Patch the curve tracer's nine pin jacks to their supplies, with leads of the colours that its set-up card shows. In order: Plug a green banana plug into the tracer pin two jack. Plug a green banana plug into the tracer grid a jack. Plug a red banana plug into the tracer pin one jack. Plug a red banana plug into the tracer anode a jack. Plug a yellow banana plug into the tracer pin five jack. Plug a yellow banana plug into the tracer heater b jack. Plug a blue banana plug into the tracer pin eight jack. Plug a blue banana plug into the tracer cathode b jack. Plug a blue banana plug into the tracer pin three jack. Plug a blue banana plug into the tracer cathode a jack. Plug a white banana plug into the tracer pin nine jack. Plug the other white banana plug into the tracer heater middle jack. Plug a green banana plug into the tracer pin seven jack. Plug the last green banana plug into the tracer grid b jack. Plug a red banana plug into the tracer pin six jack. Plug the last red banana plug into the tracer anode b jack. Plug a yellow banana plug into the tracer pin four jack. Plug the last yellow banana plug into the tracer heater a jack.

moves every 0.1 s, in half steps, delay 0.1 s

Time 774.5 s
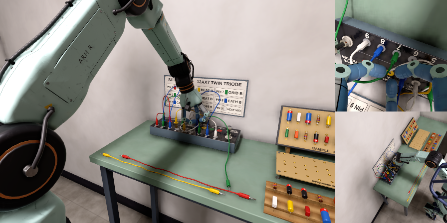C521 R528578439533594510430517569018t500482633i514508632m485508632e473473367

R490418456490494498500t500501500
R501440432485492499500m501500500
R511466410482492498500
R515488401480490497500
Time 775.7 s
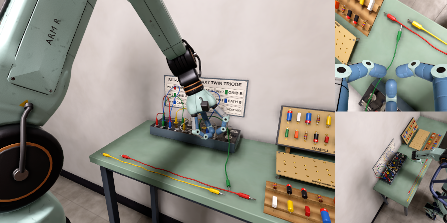C521 R534574386541590483421544542017t500483633i514508633m486508633e468459347

R504590476
R502578482498500499500
R500560487
R501542492
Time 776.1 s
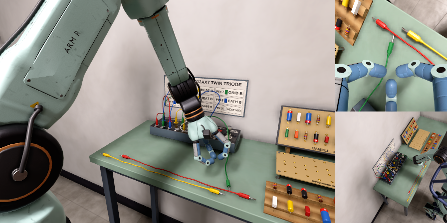C521 R535594381542589479421547539017t500483633i514508633m486508633e477468356

R499520496
hold
hold
R500500500
hold
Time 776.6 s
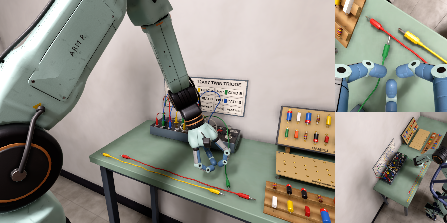C521 R535597381542588479421547539017t500483633i514508633m486508633e478469357

R506500500500510500500
R513500500500522500500
R517502500500536500500
R517502500500546500500
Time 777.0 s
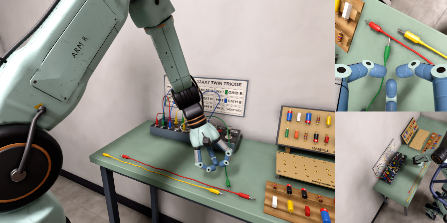C521 R537597380539589475426546548017t500483633i514508633m486508633e479470358

R516502502500550500500
R516502502498550499500
R515502499498552499500
R513502500500552500500
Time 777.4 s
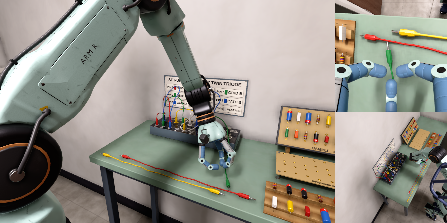C521 R541598380525588460452547574017t500483633i514508633m486508633e485477362

R515502501500552500500
R515504501500550500500
R515506501500550500500
R515506501500550500500
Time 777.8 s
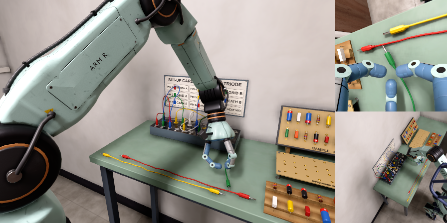C521 R543598380510588454480547586017t500483633i514508633m486508633e490482364

R515506501500546500500
R515510501500538500500
R513516500500526500500
R509522499500514500500
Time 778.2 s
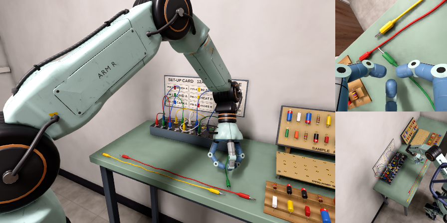C521 R546601380494588454510547588017t500483633i514508633m486508633e498491365

hold
R500504500
hold
hold
R498508495500494500500
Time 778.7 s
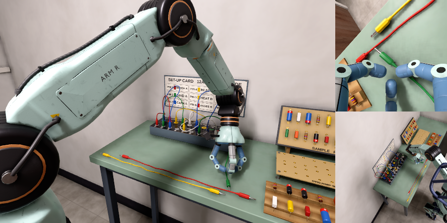C521 R546602380493588454512547588017t500483633i514508633m486508633e499492365

R494514487500490500500
R493522485500488500500
R494526487501490498500
R496524492
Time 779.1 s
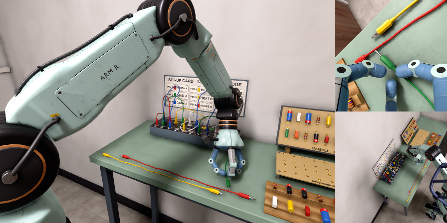C521 R545605378496588454506547588017t500483633i514508633m486508633e498492365

R499516497500498500500
hold
R500508500
Rt500501500
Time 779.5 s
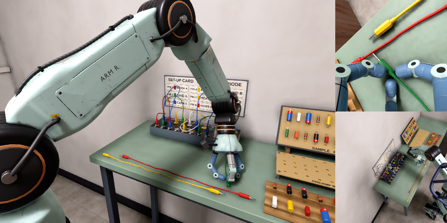C521 R545608377498589454504546588017t500483632i514508632m486508632e499492365

Rt500502501
hold
Rt500505501i496498501m504498501
Rt500504501
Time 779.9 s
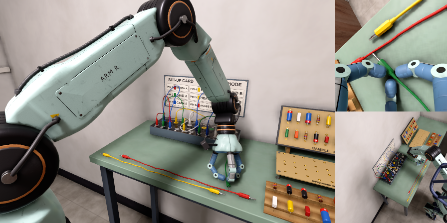C521 R545608377498589454504547588017t500483632i514508632m486508632e499492365

Ri496498500m504498500
R502510501t500504500i495497499m505497499
Ri495497499m505497499
Ri499500500m505498500
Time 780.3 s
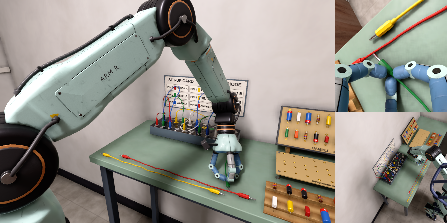C521 R545608377498588453504547588009t500484632i510506633m491505633e499492365

Rt500502499i495498497m504498497
Rt500505498i490495493m509496493
Rt500508496i485492488m513493488
Ri485492488
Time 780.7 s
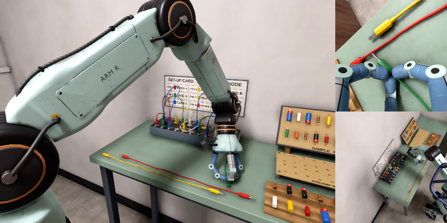C521 R545608377498589454504547588005t500487629i510505633m493503633e499493365

Ri485494489m514494489
hold
hold
R501498498t500505499
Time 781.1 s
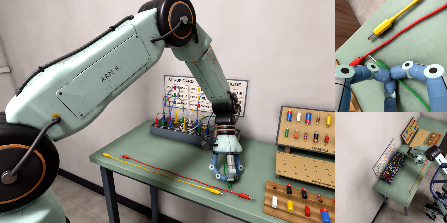C521 R545609377498589454504546588001t500491628i509502632m493502632e499493365

R501490498
R500478500
R500470500t500505497i485494488m515494488
R500466500i484494488
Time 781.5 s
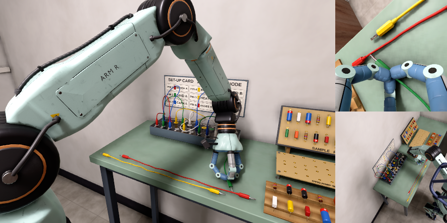C521 R545606377498589454504546588001t500491629i508502633m493502633e498491365

R500468500
R500480500
Rt500506497
hold
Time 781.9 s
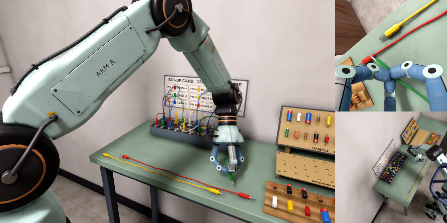C521 R545600377498589454504546589001t500491629i508502633m493502633e496488363

hold
Rm516493488
hold
Rt500504499i487495491m513495491
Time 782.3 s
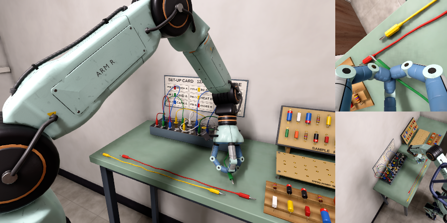C521 R545600377498589454504546588000t500491630i508502633m493502633e496488363

Ri487496491m512495491
R500512500
R500538500m513495491
R500550500
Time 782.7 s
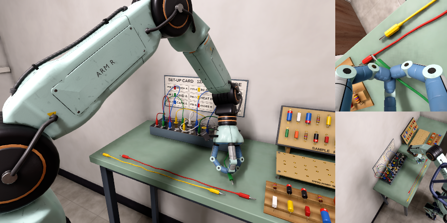C521 R545601377498589454504546588000t500492630i508502634m493502634e497488364

R499532502
hold
R500500500
Ri486495490
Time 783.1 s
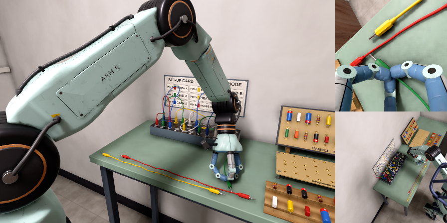C521 R545608377498588453504547588000t500492631i508502634m493502634e498492365

hold
Rt500503498i488496491m512495491
Rt500499499i494500494m505499494
Rt500494501i502504497m497504497
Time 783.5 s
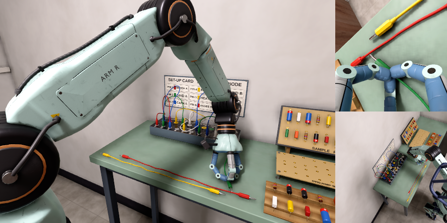C521 R545608377498589454504546588000t500492631i508502634m493502634e498492365

Rt500493502i506506499m493506499
Rt500493503i506506500m493506500
Rm495504501
Rt500499501i501501500m498501500
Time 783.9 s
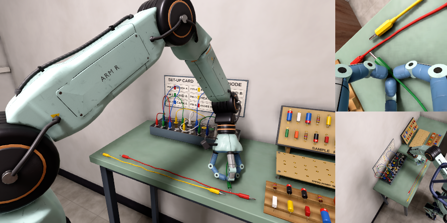C521 R545608377498589454504546588014t500485632i513507632m487507632e498492365

hold
R500496500
R500490500
R503482503500504500500
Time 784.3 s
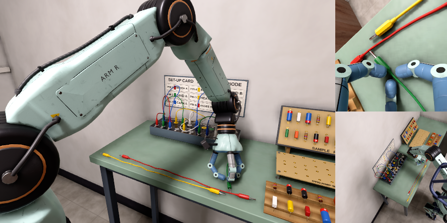C521 R545608377498589454504546588017t500484633i514508633m485508632e498492365

R509474512500514500500
R510476512500516500500
hold
hold
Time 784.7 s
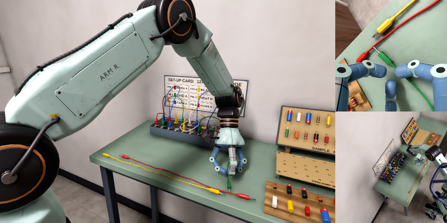C521 R546603379494589454511546588017t500484633i514508633m485508632e499492364

R500500500
hold
R499502497
R495510492500496500500
R494518487500494500500
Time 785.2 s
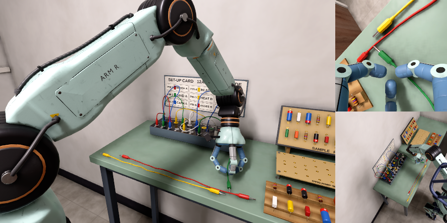C521 R546603379494589454511546588017t500484633i514508633m485508632e499492364

R495524485500494500500
R496526488
R498520495
R498512499
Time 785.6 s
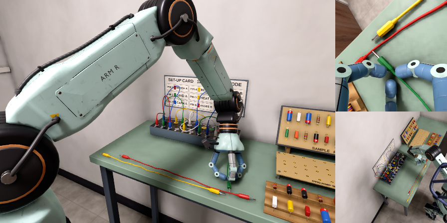C521 R545608376496589454508546588017t500484633i514508633m485508632e499492365

R500508500
R500508500m501500500
Rm501500501
Rt500501501
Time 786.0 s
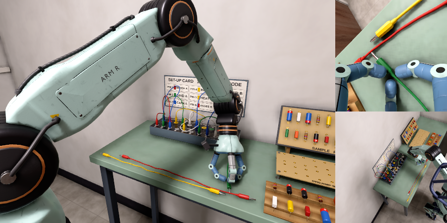C521 R545608376496589454508547588017t500483632i514508632m486508632e499493365

hold
Rt500504501i496498501m504498501
R500508500i496498500m504498500
Ri496498500m505498500
Rt500504501i495497500m505497500
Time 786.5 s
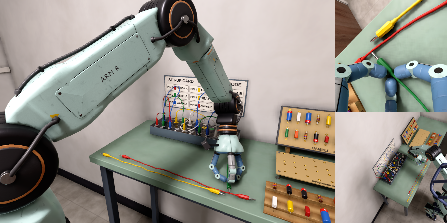C521 R545608376496588454508547588012t500484632i511506633m489506633e499493365

Rm505498500
Rt500499501i498499500m501500500
Rt500504498i494497496m506497496
hold
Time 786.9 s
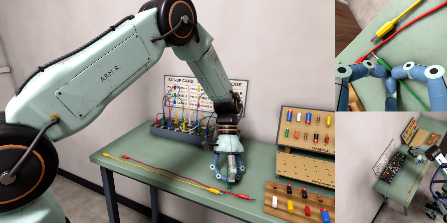C521 R545608376496588454508547588007t500484633i509504634m492504634e499493365

hold
Ri493498496m506498496
R501504498t500502500i493498495m507498495
R499496497t500501501i492498495m508498495
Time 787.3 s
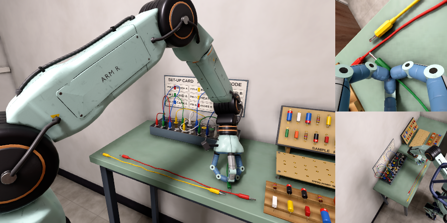C521 R545609376496589454508546588003t500489629i508503633m492502633e499493365

R498488499t500502500i491497494m509497494
R500476500i490497493m510496493
R502470501t500503499i489496493
R500466500i488496492m511496492
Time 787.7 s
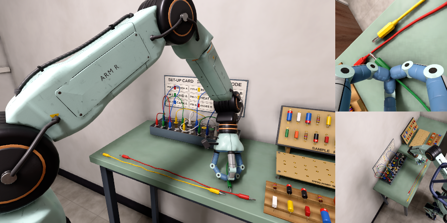C521 R545606376496589454508546588002t500490629i508502633m493502633e499491364

R500472500t500504499m512496492
R500484500t500504498i487495491m513495491
Rt500505498i486495490m514495490
Rt500506497i485494489m515494489
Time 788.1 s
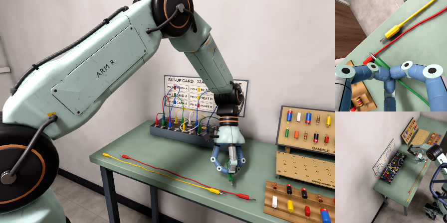C521 R545600376496589454508546588001t500491630i508502633m493501633e497488363

Rt500506496i484494488m516494488
R498490506t500507496i484494487m516493487
R495470515504498501500
R488448528516496502500
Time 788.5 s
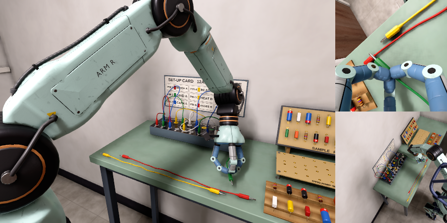C521 R545599376496589454508546588001t500491630i508501634m493501633e497487363

R479430541533494501500i483494487m517493487
R473422550544494501500
R473432552551492501500
R473444550552492504500t500507495
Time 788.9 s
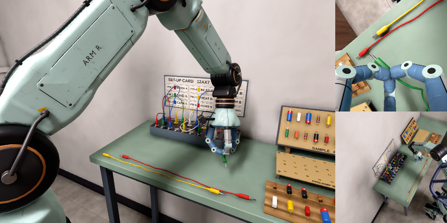C521 R541586385496596474504526596000t500491631i508501634m493501634e488475356

R473454546552492504500i483493486
R476460542552492502500
R477464541552492502500
R479468539554490505500
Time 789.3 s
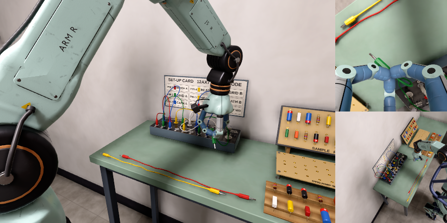C521 R534574398495599516496483599000t500491631i508501634m493501634e478462345

R484470539554490505500
R490476539552492502500
R494480540552492502500
R501484545554492503500
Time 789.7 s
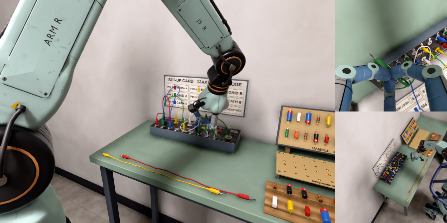C521 R530567407490585552491447585000t500491631i508501634m493501634e478461340

R509488550554492503500
R521492559552492504500
R534496572548492502500
R542502585538494501500
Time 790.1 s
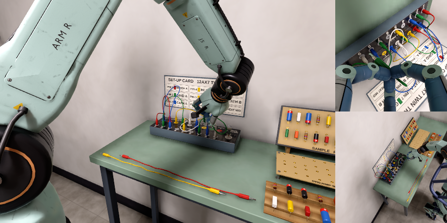C521 R532564418485563577488422561000t500491631i508501634m493501634e485465342

R542506596
R539514597
R533524586502500501500
R524534562
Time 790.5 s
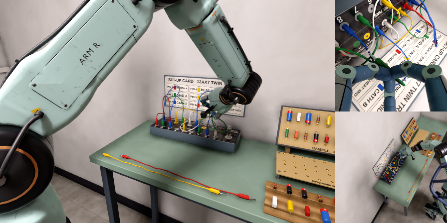C521 R541564438482549585487413548000t500491631i508501634m493501634e495477351

R514540533
R505534510
R499518502
hold
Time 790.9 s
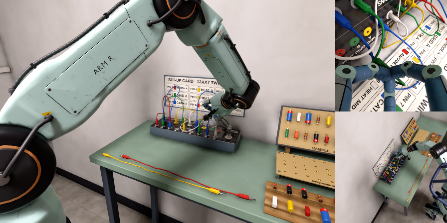C521 R544572446482549585487413547000t500491631i508501634m493501634e500485356

hold
hold
hold
hold
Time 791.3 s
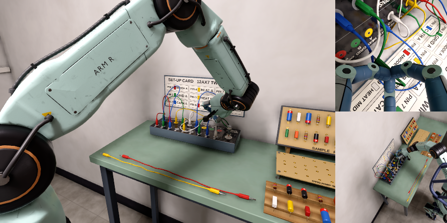C521 R544572446482549586487413547000t500491631i508501634m493501634e500485356

hold
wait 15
R502502501
R501514503
R503526503498500499500
